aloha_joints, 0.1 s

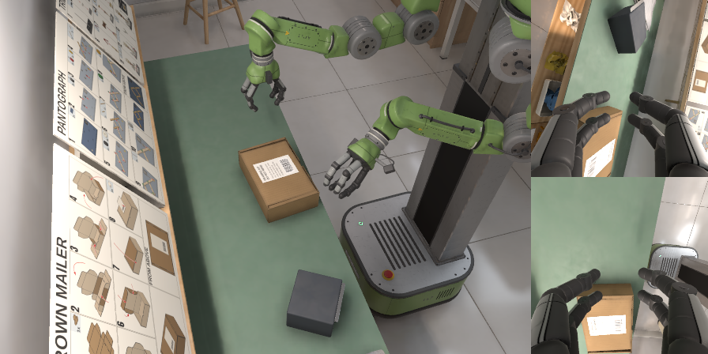R joints 1 -4 75 42 118 150 -68, 535 -203 959, 0 0 -100, -100 -10 0, 53, tips 18 -34 147, 18 35 147, -18 35 147, -18 -34 147. L joints -33 -63 67 93 107 79 42, 449 167 941, 78 33 -53, 49 21 85, 27, tips 18 21 146, 18 -21 146, -18 -21 147, -18 21 147. Torso joints 726. Base. Camera 845 887 1919, -18 -63 -76, -96 29 -1
[-0.584, -1.101, 1.177, 1.626, 1.873, 1.378, 0.726, 0.21, 0.018, 0.021, 0.146, 0.018, -0.021, 0.146, -0.018, -0.021, 0.147, -0.018, 0.021, 0.147, 0.009, -0.066, 1.306, 0.739, 2.059, 2.616, -1.185, 0.42, 0.018, -0.034, 0.147, 0.018, 0.035, 0.147, -0.018, 0.035, 0.147, -0.018, -0.034, 0.147, 0.726, 0.000, 0.000, 0.000]

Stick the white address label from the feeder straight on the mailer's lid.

done
